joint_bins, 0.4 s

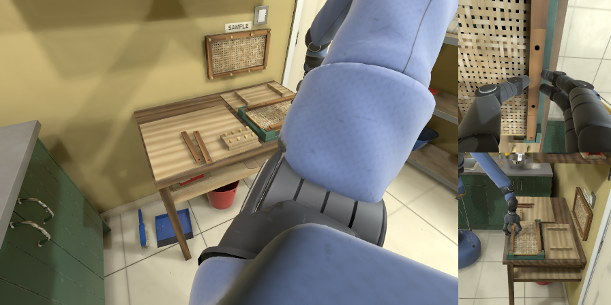R joints 10 133 -76 100 -24 33 -57, 165 -977 62, -1 1 -100, -80 60 2, 19, tips 0 -21 176, 15 20 177, -15 21 178. Torso joints 560. Base. Head -63 42. Camera 89 -84 583, 34 -66 -67, -89 -45 0

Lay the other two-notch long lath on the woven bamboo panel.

128 127 127 129 129 127 128 7 128 128 128 128 128 128 128 128 128 128 128 128 128 128 128
